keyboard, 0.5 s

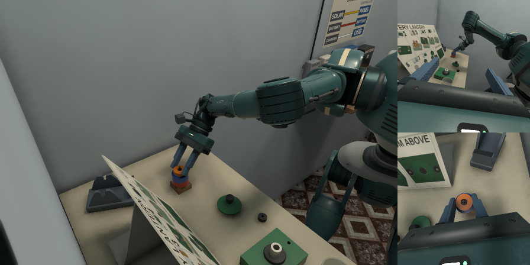R -60 529 615, -46 75 -47, -72 -1 69, 37. L 387 334 218, -67 7 73, 73 -7 68, 110. Base. Camera 607, 0 55 84, 100 1 0

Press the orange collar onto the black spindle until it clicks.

R> a1 r6 x37
